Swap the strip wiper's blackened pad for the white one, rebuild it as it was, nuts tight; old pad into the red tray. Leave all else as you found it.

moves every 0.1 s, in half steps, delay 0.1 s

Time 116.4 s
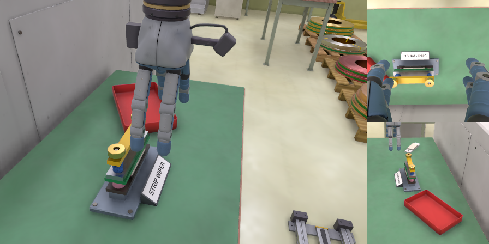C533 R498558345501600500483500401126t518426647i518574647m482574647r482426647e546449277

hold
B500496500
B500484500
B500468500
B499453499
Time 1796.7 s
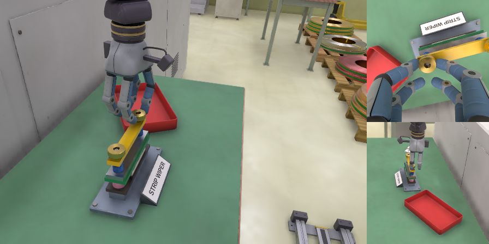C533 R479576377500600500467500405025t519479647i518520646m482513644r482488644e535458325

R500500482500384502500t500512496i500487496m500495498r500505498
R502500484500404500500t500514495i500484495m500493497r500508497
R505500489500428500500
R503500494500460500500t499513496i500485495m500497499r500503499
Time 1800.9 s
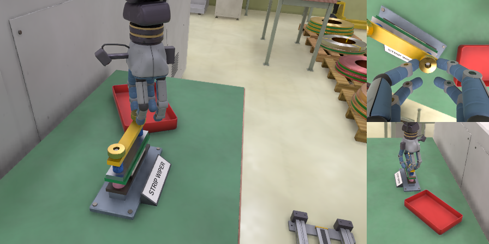C533 R487576377500600501464499593026t518479646i518521647m482516645r482484645e540456323

R500500500500498500500t500511496i500483494m500491497r500509497
R500500502500490500500
R498500502500478500500
R496500504500460500500
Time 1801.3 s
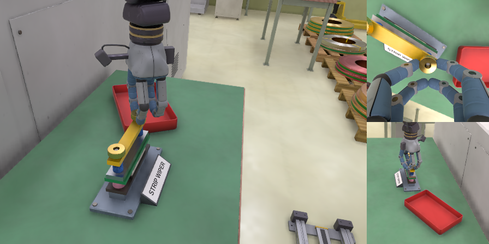C533 R487576378500600500457500590024t519480646i518521646m482507642r482493642e540456324

R495500507500440500500
R491500509500414500500t500512496i500483494m500497499r500503499
R487500512500394500500
R485500508500386500500
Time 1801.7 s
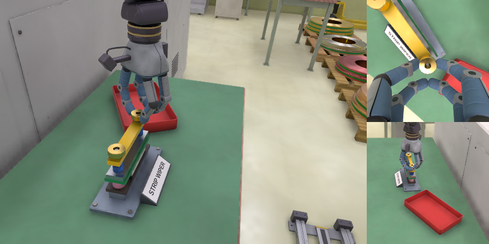C533 R485576379500600500416500554023t520481646i518520646m482507642r482494642e538457325

R485498508502384500500
R485498506502382502500
R483498506502382502500t498510497i501487496m500499500r500501500
R482500500502382502500t498509497i501487496m500500501r500500501
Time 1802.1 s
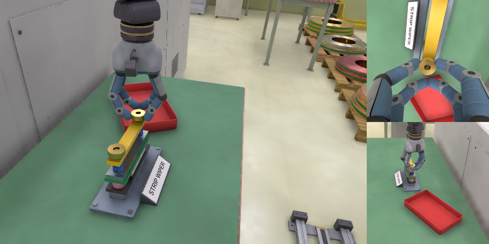C533 R482576379500600500403500477022t520481646i518519646m482507642r482493642e537458325

R482500498502382502500i501488496m500501500r500499500
R485500492502384500500t499509497i501489496m500501500r500499500
R488500487502384500500t499508497i501491497m500502500r500498500
R492500483502382500500i501490497m500503501r500498501
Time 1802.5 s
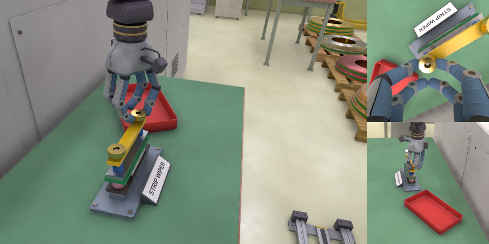C533 R480576378500600500450500413024t519480647i518520646m482508642r482492643e535458325

R492498483500382502500t499509497i501489496m500501500r500499500
R498500482500384500500i501488496m500499500r500501500
R500500484500388500500t499512496i501486496m500496499r500504499
R502500486502404500500i502487496m500497499r500503499
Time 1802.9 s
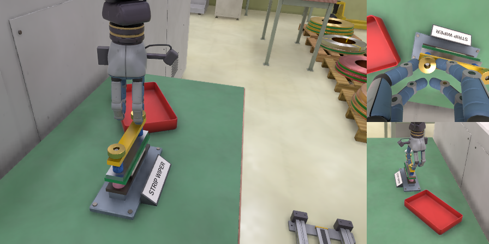C533 R479576375500600500528500404024t519479647i518520646m482508643r482492643e535457323

R505498489500428500500t499510497i502489497m500499500r500500499
R501498492500460502500i502488496
Rt499508497i502490497m500502501r500497501
R500500500500498500500t500507498i502492498m500504502r500496502
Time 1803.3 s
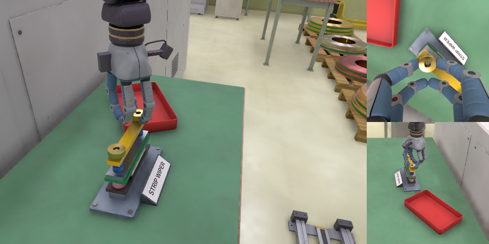C533 R480576373499600500558500419024t519479647i518520646m482508643r482492642e536457322

R500500500i502491498m500503501r500498502
Rt500510497i502490497m500501500r500501500
Rt499507497i501491497m500499499
R500500500500506500500t500503499i500497499m500499500r500501499
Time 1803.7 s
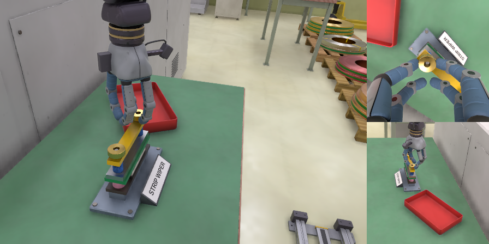C533 R480576373500600500558500418024t519479647i518520647m482510643r482491643e536457322

R498500502500514500500t500499500i500501500m500500501r500499500
R498500504500528500500m500501500r500498500
R497500506500544500500t500499500i500501500m500502500r500497501
R497500510500574500500i500501500m500502500
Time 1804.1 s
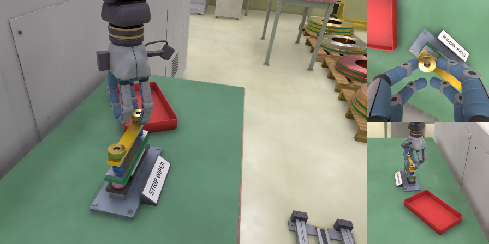C533 R479576374500600500542500409028t519477647i518521647m482511644r482490643e536457323

R498500514498600500500t500497500i500503500m500504501r500496501
R500500518498612500500t500493499i500507499m500511501r500489501
R502502518498614500500t500493500i500506500m500514502r500486502
R506502515500616498500t500497500m500512502r500488502
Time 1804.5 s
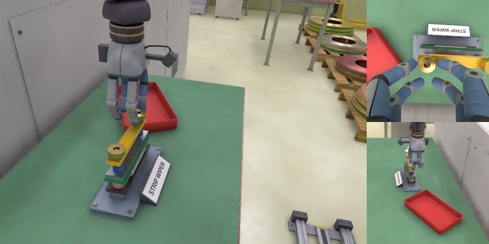C533 R479576377500600500470500405039t519471646i518526646m482519645r482481645e535458325

R510500515500616498500m500508502r500492502
R512500513500616500500
R515500510498616500500r500497501
R517500506498616500500
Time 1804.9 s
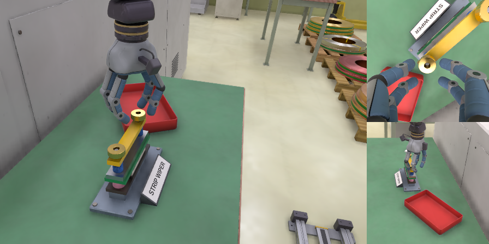C533 R481576380500600500415500448041t519471647i518528647m482527647r482473647e536458325

R517500504500616500500m500501500r500499500
R518500500500616500500
R518500496498616500500
R515500494498616500500
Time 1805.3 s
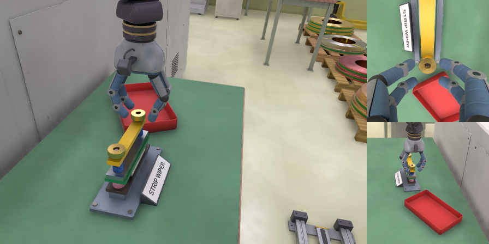C533 R485576380500600500403500526041t519471647i518528647m482528647r482472647e538457325

R513500490500616498500
R511500487500616498500
R508500485500616500500
R506502483498616500500
